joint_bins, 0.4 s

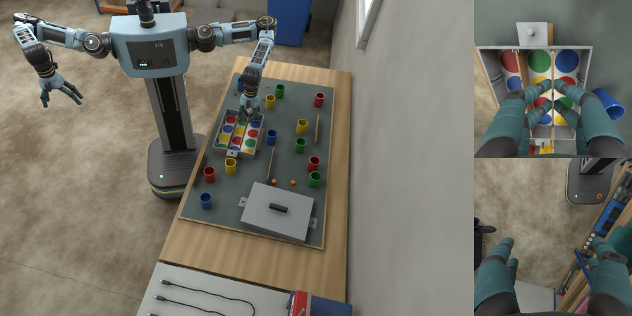R joints 48 111 -27 131 -64 97 120, 296 -370 232, 0 0 -100, 0 100 0, 112, tips 19 -66 131, 19 66 131, -19 66 131, -19 -66 131. L joints 66 100 -71 126 -89 81 95, 349 396 93, 4 -3 -100, 36 93 -1, 0, tips 19 6 131, 19 -7 131, -19 -7 130, -19 7 130. Torso joints 687. Base. Camera 1359 204 1135, -60 8 -80, 13 99 1

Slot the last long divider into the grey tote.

128 128 128 128 128 128 128 255 128 128 128 128 128 128 128 128 128 128 128 128 126 127 127 128 126 129 129 0 128 128 128 128 128 128 128 128 128 128 128 128 128 128 128 128
